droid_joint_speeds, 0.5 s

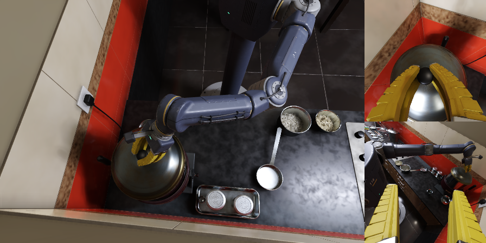R joints 12 115 30 127 -29 60 -61, 320 -211 649, 24 84 -49, 97 -18 17, 110. L joints 93 18 -61 52 -142 91 -16, 895 155 454, 60 -22 -77, -34 -94 0, 21. Camera 892 401 1157, -24 -29 -93, -66 75 -7

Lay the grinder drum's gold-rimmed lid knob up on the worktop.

[0.00, 0.00, 0.00, 0.00, 0.00, 0.00, 0.00, 0.00, 0.09, -0.01, -0.02, -0.04, 0.03, 0.06, -0.04, 1.00]
